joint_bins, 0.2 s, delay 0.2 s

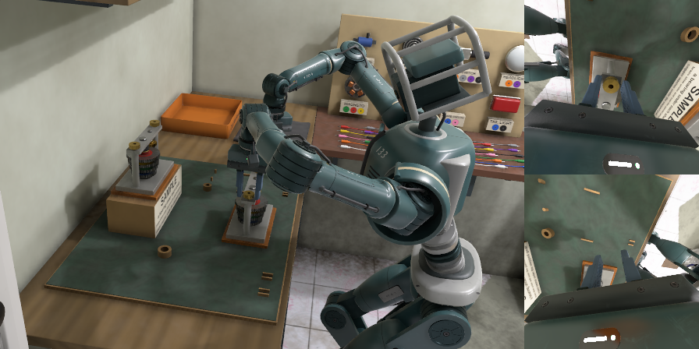R joints 126 34 -119 101 -62 79 113, 447 -148 155, 1 0 -100, -83 -56 -1, 34. L joints 121 36 -109 105 -66 85 158, 428 134 165, 1 0 -100, 100 8 1, 35. Torso joints 286. Base. Camera 134 1255 825, 20 -86 -46, -96 -27 8

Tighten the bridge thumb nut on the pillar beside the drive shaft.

128 128 128 128 128 128 128 78 124 129 133 128 125 131 91 56 128 128 128 128
